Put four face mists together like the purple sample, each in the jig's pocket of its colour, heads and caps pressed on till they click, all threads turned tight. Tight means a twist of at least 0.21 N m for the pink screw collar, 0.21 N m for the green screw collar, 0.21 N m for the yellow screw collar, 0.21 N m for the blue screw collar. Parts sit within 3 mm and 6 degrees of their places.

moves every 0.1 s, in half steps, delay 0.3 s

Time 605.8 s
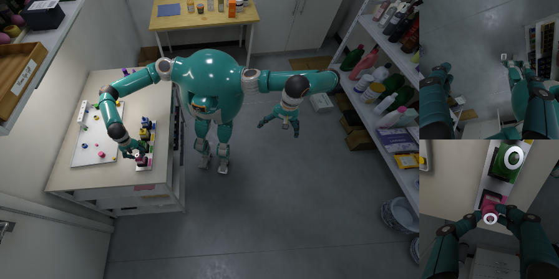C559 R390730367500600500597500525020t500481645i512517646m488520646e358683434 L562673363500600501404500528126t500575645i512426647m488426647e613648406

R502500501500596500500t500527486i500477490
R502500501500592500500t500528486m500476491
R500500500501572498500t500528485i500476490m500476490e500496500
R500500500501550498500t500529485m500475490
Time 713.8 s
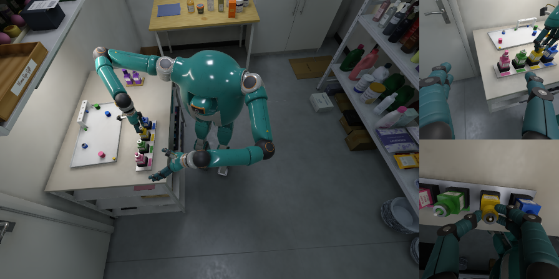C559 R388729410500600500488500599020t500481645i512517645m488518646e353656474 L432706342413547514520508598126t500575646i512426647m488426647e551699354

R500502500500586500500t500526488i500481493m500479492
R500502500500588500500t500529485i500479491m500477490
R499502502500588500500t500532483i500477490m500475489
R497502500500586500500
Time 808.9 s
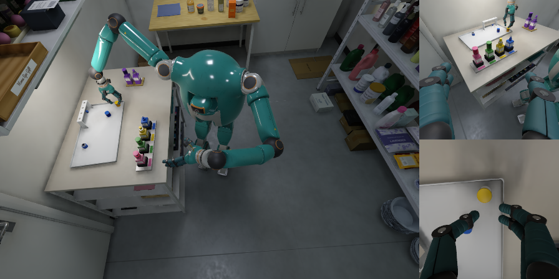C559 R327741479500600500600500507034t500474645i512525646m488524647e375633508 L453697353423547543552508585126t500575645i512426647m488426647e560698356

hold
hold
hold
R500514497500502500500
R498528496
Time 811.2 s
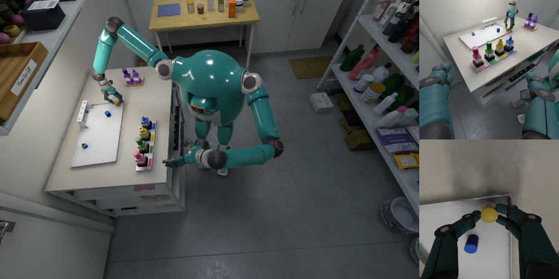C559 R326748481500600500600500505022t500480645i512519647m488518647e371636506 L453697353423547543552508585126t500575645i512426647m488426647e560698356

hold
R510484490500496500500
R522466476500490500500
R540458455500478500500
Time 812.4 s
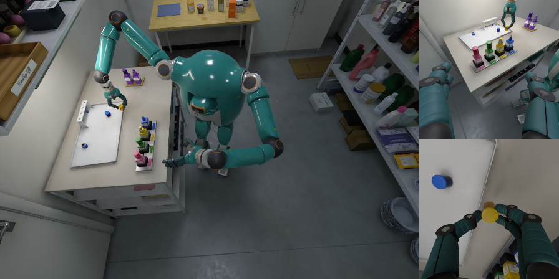C559 R351730451500600500577500564020t500481645i512518646m488518647e377630508 L453697353423547543552508585126t500575645i512426647m488426647e560698356

R584456405500432497500
R583458407500438497500
R579458409498442499500
R569466419500454500500
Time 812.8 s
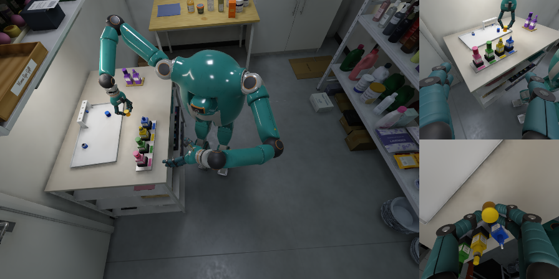C559 R367721434500600500540500592020t500481645i512518646m488517646e368638501 L453697353423547543552508585126t500575645i512426647m488426647e560698356

R559476431501466498500
R541494453500480497500
R525508471498490499500
R513510489
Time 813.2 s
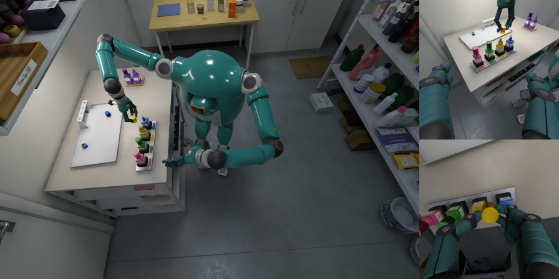C559 R385713413500600501499499600020t500481645i512518646m488518646e354656481 L453697353423547543552508585126t500575645i512426647m488426647e560698356

R504504498
hold
hold
hold
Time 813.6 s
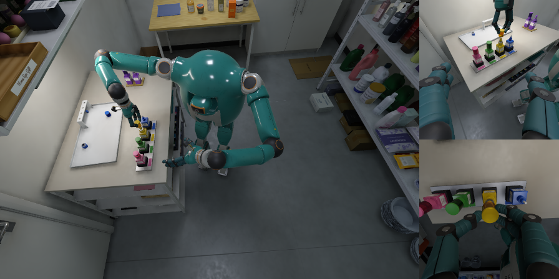C559 R388714410500600500495500600020t500481645i512518646m488518646e352660475 L453697353423547543552508585126t500575645i512426647m488426647e560698356

R500512500507500497500
R500524500511500495500
R498530499
R500528500
R502526501
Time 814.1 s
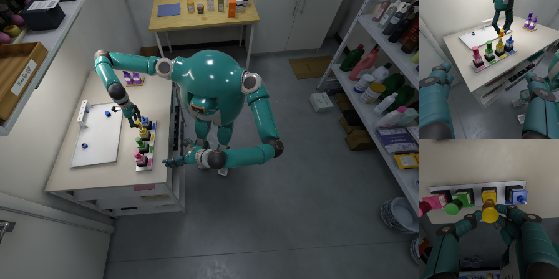C559 R388716410502600504495496600020t500481645i512518646m488518646e352662473 L453697353423547543552508585126t500575645i512426647m488426647e560698356

R500524500
R500514500
Rt500518492i500484494m500482493
hold
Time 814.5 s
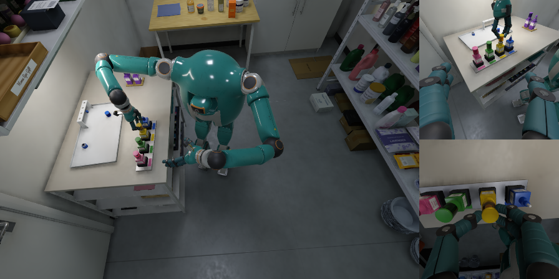C559 R388721410502600505495496600020t500481645i512518646m488518646e351664473 L453697353423547543552508585126t500575645i512426647m488426647e560698356

hold
R500500500
R500496500
R500494500
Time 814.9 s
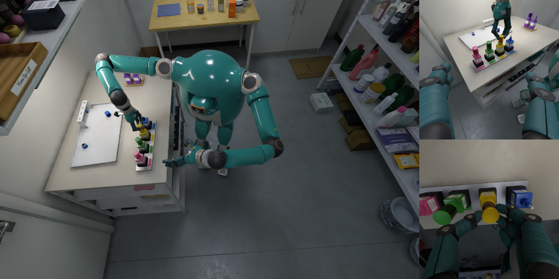C559 R388722410502600504495496600020t500482644i512519646m488518646e351664473 L453697353423547543552508585126t500575645i512426647m488426647e560698356

R500492500
hold
R503498500
R503502500
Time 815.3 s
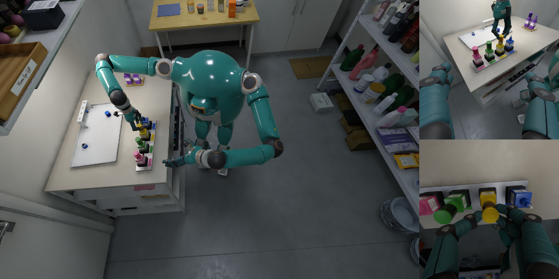C559 R388721410502600504495496600020t500482644i512518646m488518646e351664473 L453697353423547543552508585126t500575645i512426647m488426647e560698356

R501506498
R500508500
R500508500
R500506500
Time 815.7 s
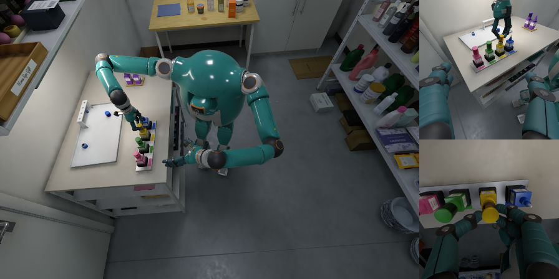C559 R388721409502600504495496600020t500482644i512518646m488518646e351664472 L453697353423547543552508585126t500575645i512426647m488426647e560698356

R500504500
hold
R500502500
hold
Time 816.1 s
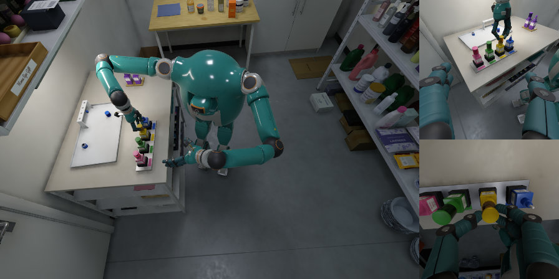C559 R388722410502600504495496600020t500482644i512518646m488518646e351665472 L453697353423547543552508585126t500575645i512426647m488426647e560698356

hold
R500504500t500521491i500481492m500479491
R500508500t500524489i500478491m500476490
R500510500t500525488m500476489
R500512500
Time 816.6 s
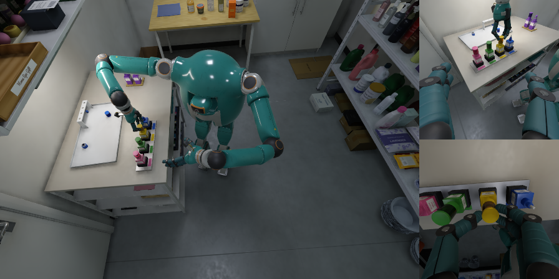C559 R388723409502600504495496600019t500482644i512518646m488518646e351665472 L453697353423547543552508585126t500575645i512426647m488426647e560698356

R499514502
R499518502
R499522502
R499524502503500500500t500527487i500480492m500477491
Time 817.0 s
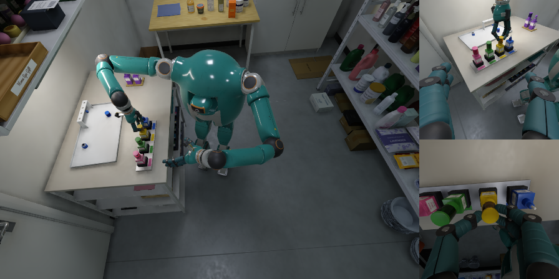C559 R388723409502600504495496600019t500482644i512518645m488517646e351665472 L453697353423547543552508585126t500575645i512426647m488426647e560698356

hold
hold
R500522503
hold
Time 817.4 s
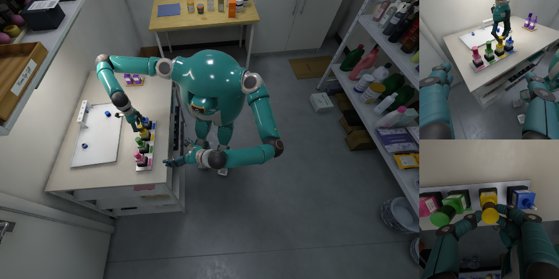C559 R388724409502600504495496600019t500482644i512518645m488517646e351666472 L453697353423547543552508585126t500575645i512426647m488426647e560698356

R500520503t500520491i500484495m500482494
R499508502t500507498i500494499m500494499
R499494502t500499500i500501500m500501500
R499494502t500498500i500502500m500502500 L498498499
Rt500498500i500503500m500503500
Rt500498500
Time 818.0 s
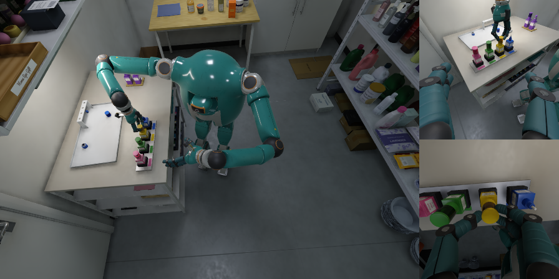C559 R388723409502600505495495600021t500481644i512519646m488518646e351666472 L453697353423547543552508585126t500575645i512426647m488426647e560698356

Ri500502500
Ri500501500
R501500498
R500496500
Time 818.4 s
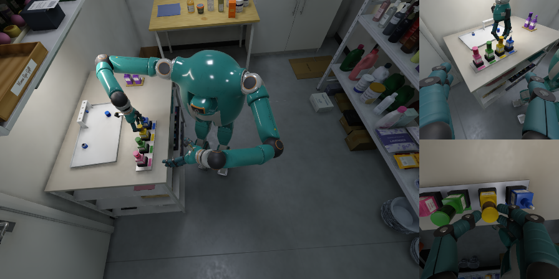C559 R388723410502600505495495600027t500478644i512522646m488521647e351665472 L453697353423547543552508585126t500575645i512426647m488426647e560698356

R496478499t500499500m500503500
R487462498500502500500t500498501i500502501
R466464496500510500500t500498501m500503500
R441480493499524502500t500498501
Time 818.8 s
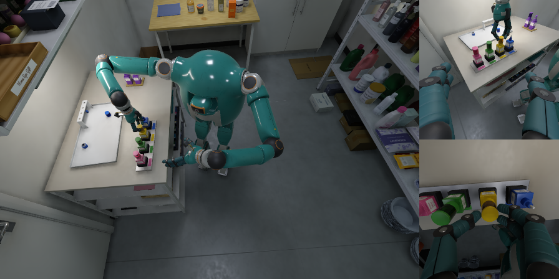C559 R388721410502600505495495600028t500477644i512522646m488522647e351665472 L453697353423547543552508585126t500575645i512426647m488426647e560698356

R414508490498544503500i500501500
R392530487497562505500t500499500i500501500
R380540486497576505500t500499500
R373542486494586505500
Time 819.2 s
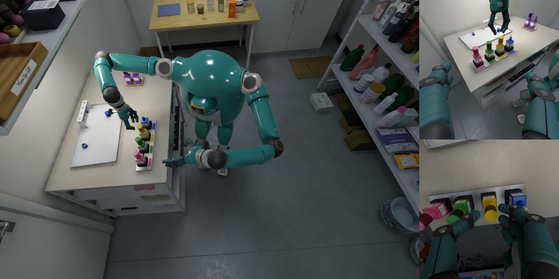C559 R379716408502600504508496600032t500475645i512524647m488525647e352661477 L453697353423547543552508585126t500575645i512426647m488426647e560698356

R371544485494594505500
R373544486493596503500
R376544485492596501500
R374544484492596501500e494528474
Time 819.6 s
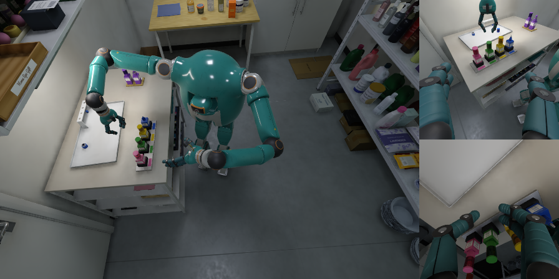C559 R349725404500600499570501572034t500474646i512525647m488525647e352662479 L453697353423547543552508585126t500575645i512426647m488426647e560698356

R374544484490594500500e492538463
R373542481490590500500e495550455
R381544484491578499500e495556438
R391536484491562499500e502548428
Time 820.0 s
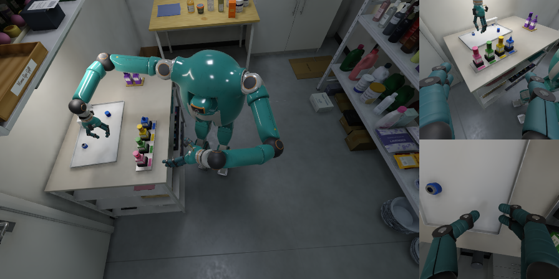C559 R321734401497600493600503508034t500474646i512525647m488525647e351669474 L453697353423547543552508585126t500575645i512426647m488426647e560698356

R418530488496544499500
R448518490497526500500
R476510493499512502500
hold
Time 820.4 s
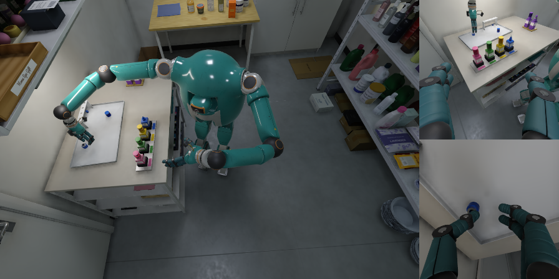C559 R298742398496599490592500460034t500474646i512525647m488525647e351680459 L453697353423547543552508585126t500575645i512426647m488426647e560698356

R500500497
hold
hold
hold
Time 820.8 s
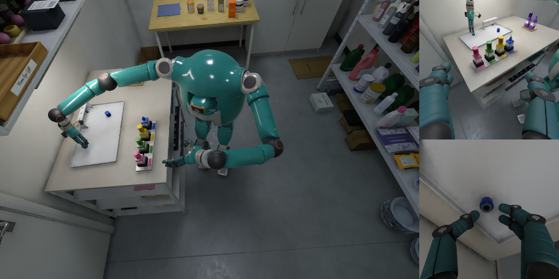C559 R295744398495599489589500455034t500474646i512525647m488525647e352681455 L453697353423547543552508585126t500575645i512426647m488426647e560698356

hold
R498502503500512500500
R495508507498524499500
R495518507498524499500
R497530505500518500500
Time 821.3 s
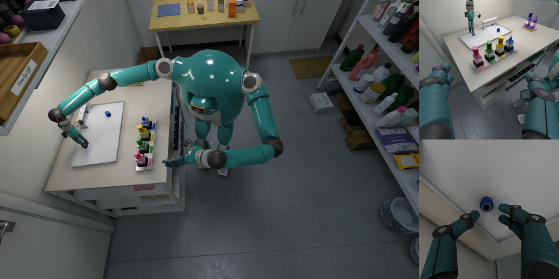C559 R295744397494599489589500454034t500474646i512525647m488525647e352681455 L453697353423547543552508585126t500575645i512426647m488426647e560698356

R498534503500510500500
R499528502
R500516500
hold
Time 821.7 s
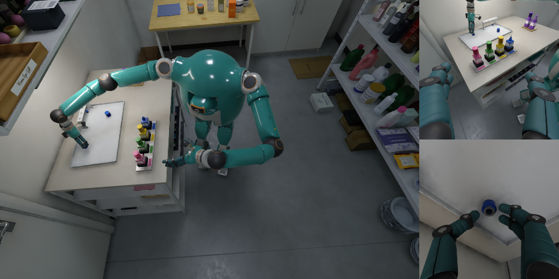C559 R294748399493599490581500441034t500474646i512525647m488525647e352684455 L453697353423547543552508585126t500575645i512426647m488426647e560698356

hold
Rt500504500i500496500m500496500
Rt500505500i500495500m500495500
Rt500505500i500495500m500495500
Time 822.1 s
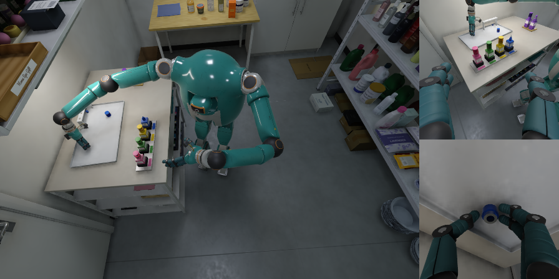C559 R294751399493599490580499440032t500475646i512524647m488524647e352685455 L453697353423547543552508585126t500575645i512426647m488426647e560698356

Rt500505500i500495500m500495500
Rt500505500i500495500m500495500
Rt500501500i500499500m500499500
Rt500509497i500494498m500494498
Rt500517493i500488495m500488495
Rt500522490i500484494m500483494
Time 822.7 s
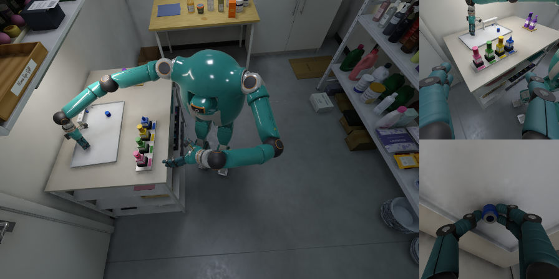C559 R294751399493599490580499440023t500479646i512519647m488520647e352685455 L453697353423547543552508585126t500575645i512426647m488426647e560698356

Ri500484494m500484494
Ri500483494m500483494
hold
hold
R514482498502494501500
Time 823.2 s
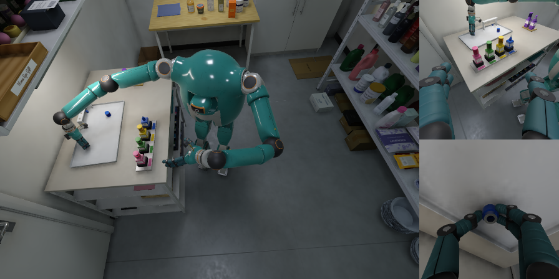C559 R294751399493599490580499440020t500482645i512518646m488519646e352685455 L453697353423547543552508585126t500575645i512426647m488426647e560698356

R532466496503486500500
R559456493504470501500
R585456487504452501500
R605454486507434500500
R616454485508422499500
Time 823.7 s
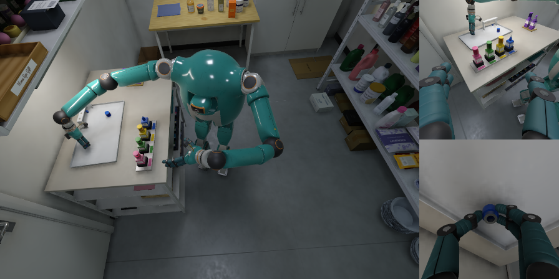C559 R298747398493599491585501447020t500482645i512518646m488518646e351680461 L453697353423547543552508585126t500575645i512426647m488426647e560698356

R618454483510414497500e502464518
R618454483508408496500
R615454483505408496500
R610454483505408496500
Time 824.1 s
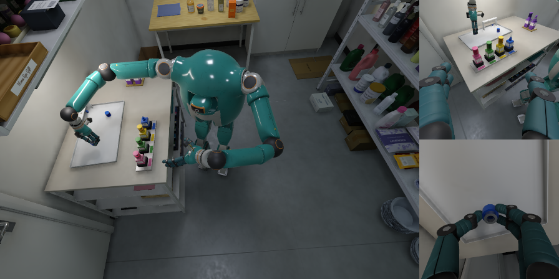C559 R325735395497600494600503505020t500482645i512518646m488518646e350672469 L453697353423547543552508585126t500575645i512426647m488426647e560698356

R609456484505406493500
R610456483503408492500
R613454482501410491500
R618454483501410491500
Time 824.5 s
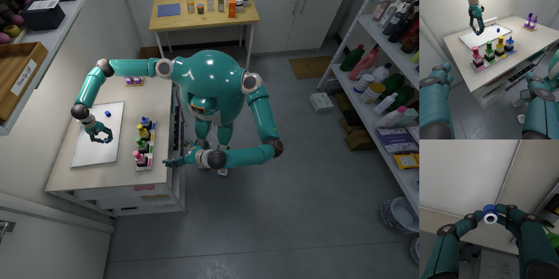C559 R347727392501600498579500562020t500482645i512518646m488518646e351670467 L453697353423547543552508585126t500575645i512426647m488426647e560698356

R618454483500414493500
R616454485499420492500e510502438
R605462486499436492500
R586474490500454493500
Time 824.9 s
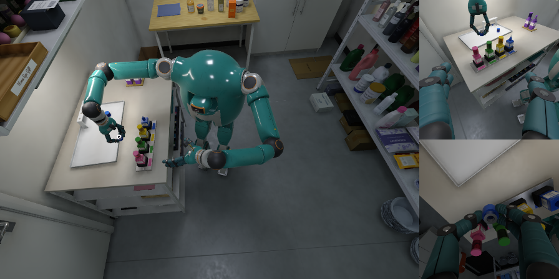C559 R371717389507600503522496597020t500482645i512518646m488518646e351671457 L453697353423547543552508585126t500575645i512426647m488426647e560698356

R560492491499472494500
R533508494500488497500
R516508499
hold
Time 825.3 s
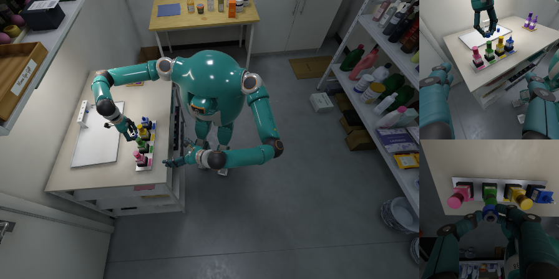C559 R394710386510599506476497597020t500482645i512518646m488518646e354672446 L453697353423547543552508585126t500575645i512426647m488426647e560698355

R500500500
hold
hold
hold
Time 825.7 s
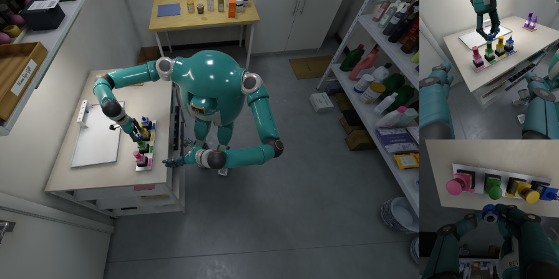C559 R396711386510599506475497597020t500482645i512518646m488518646e354673445 L453697353423547543552508585126t500575645i512426647m488426647e560698355

B496498497
B485494490
B471488480
B458483472
B452481468
B454482469
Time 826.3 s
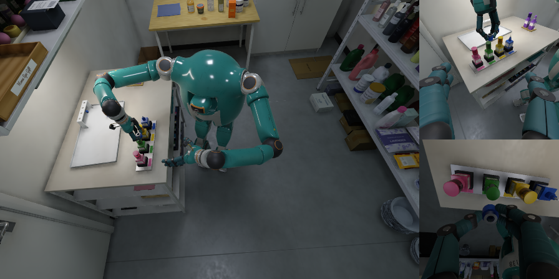C559 R394711391510599506477496597020t500482645i512518646m488518646e354673455 L450698357424547545554507584126t500575645i512426647m488426647e557698360

B461485473
B474490482
R500502493 B490496493
hold
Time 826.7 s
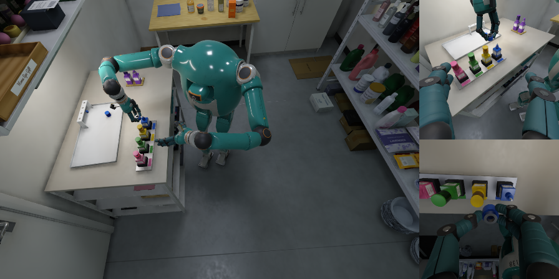C559 R387711424511599504486497599020t500482645i512518646m488518646e353673489 L440697385428547551561508578126t500575645i512426647m488426647e546698376

hold
hold
hold
hold
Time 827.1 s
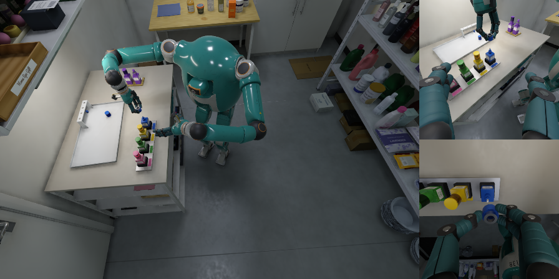C559 R386711430511599504489497599020t500482645i512518646m488518646e353673494 L438697389429547553563508577126t500575645i512426647m488426647e545698378

hold
hold
hold
hold
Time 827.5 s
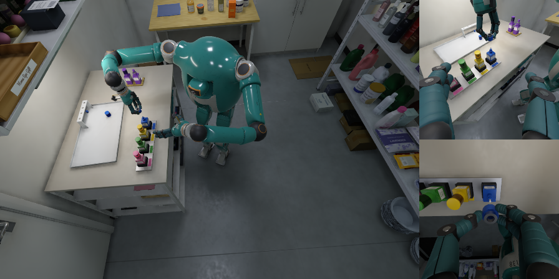C559 R386711430511599504489497599020t500482645i512518646m488518646e353673494 L438697390429547553563508577126t500575645i512426647m488426647e545698378

R502492501
R502490501
R502512501
R502538501499498502500
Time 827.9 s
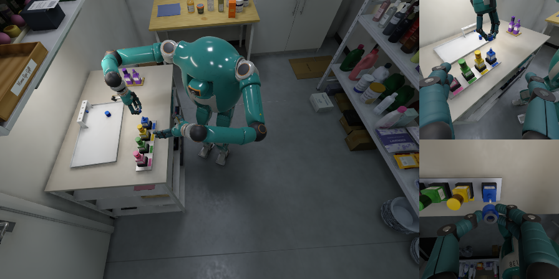C559 R386710430511599504489497599020t500482645i512518646m488518646e353673494 L438697390429547553563508577126t500575645i512426647m488426647e545698378

R500546500
R500540500
R500524500
hold
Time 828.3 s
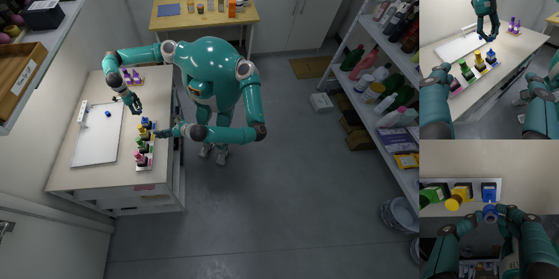C559 R386716430510599504488497599020t500482645i512518646m488518646e353676495 L438697389429547553563508577126t500575645i512426647m488426647e545698378

hold
hold
hold
R500512503
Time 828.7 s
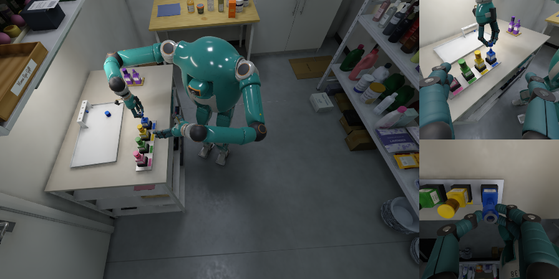C559 R386719430510599504488497599020t500482645i512518646m488518646e353677495 L438697389429547553563508577126t500575645i512426647m488426647e545698378

R501526506
R502532504
R500530500
R500518500
R500506500
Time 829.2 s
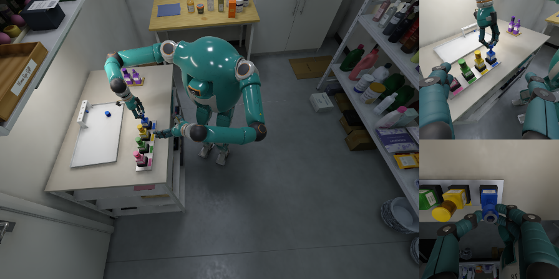C559 R387724431510599504488497599020t500482645i512518646m488518646e353679496 L438697389429547553563508577126t500575645i512426647m488426647e545698378

hold
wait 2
R500504497
R500506497
R498506499
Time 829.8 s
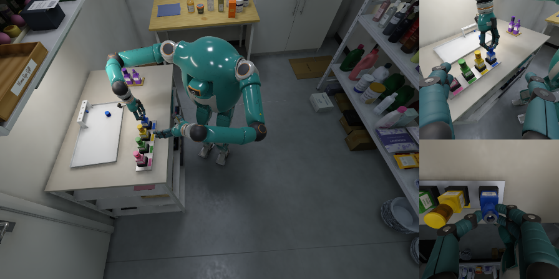C559 R387726431510599504488497599020t500482645i512518646m488518646e353680496 L438697389429547553563508577126t500575645i512426647m488426647e545698378

R500506500
R500510500
R502512501
R500498500
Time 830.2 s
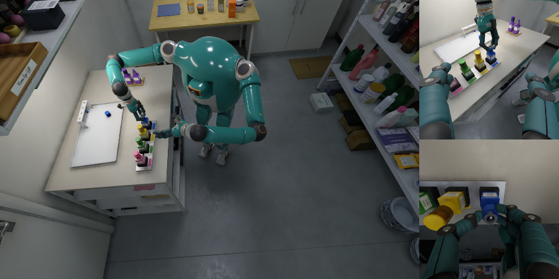C559 R386727430510599504488497599020t500482645i512518646m488518646e353680496 L438697389429547553563508577126t500575645i512426647m488426647e545698378

R500498500
hold
hold
hold
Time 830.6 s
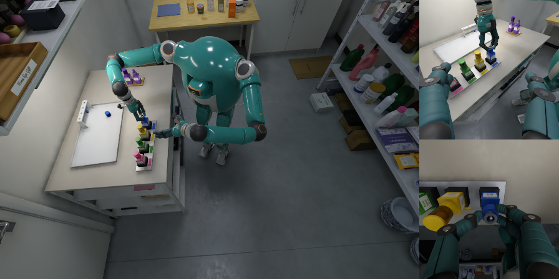C559 R386727430510599504488497599020t500482645i512518646m488518646e353680496 L438697389429547553563508577126t500575645i512426647m488426647e545698378

hold
R500500500
R500496500
R502494501
hold
Rt500520492m500482493
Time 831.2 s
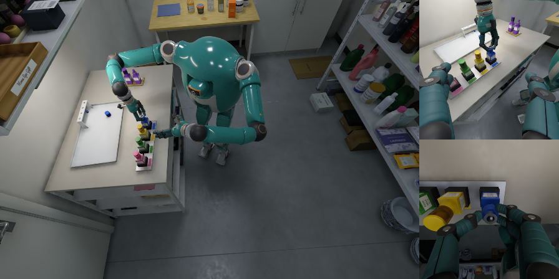C559 R386727430510599504488497599020t500482645i512518646m488518646e353680496 L438697389429547553563508577126t500575645i512426647m488426647e545698378

R500500500
hold
R500502500
R500506500
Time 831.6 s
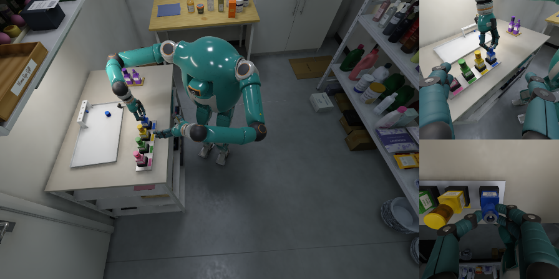C559 R387727430510599504488497599020t500481645i512518646m488518646e353680496 L438697389429547553563508577126t500575645i512426647m488426647e545698378

R500510500
R500512500
R500500500
hold
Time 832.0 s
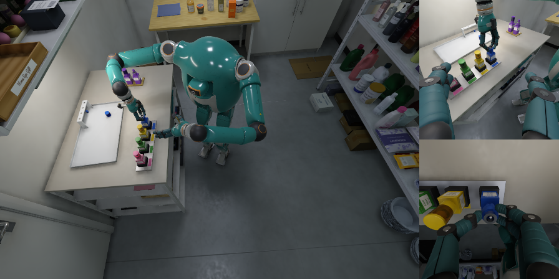C559 R387727430510599504488497599020t500481645i512518646m488518646e353681496 L438697389429547553563508577126t500575645i512426647m488426647e545698378

hold
hold
hold
hold
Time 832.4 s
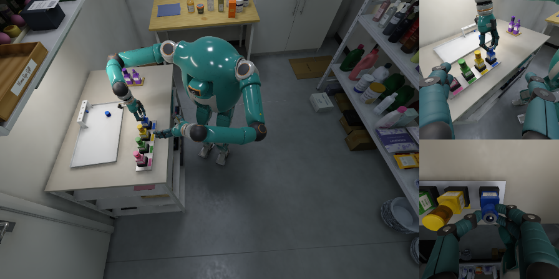C559 R387727430510599504488497599020t500481645i512518646m488518646e353681496 L438697389429547553563508577126t500575645i512426647m488426647e545698378

hold
R500498500
R500496500t500521491m500484494
R502496501
